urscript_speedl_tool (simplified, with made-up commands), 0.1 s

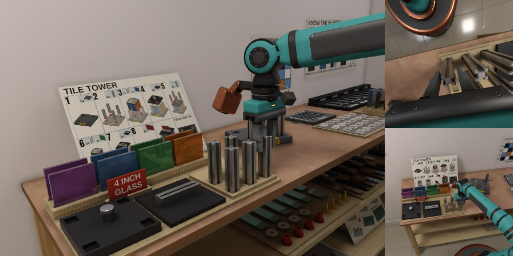R 173 268 758, 0 100 0, -79 0 -61, 38. Base. Camera 371, -1 27 96, 100 5 0

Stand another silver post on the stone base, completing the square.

speedl(in_tool([0.000, 0.000, 0.000, 0.00, 0.00, 0.00]), a=5)
rq_move(255)
set_base([0.000, 0.000, 0.00])
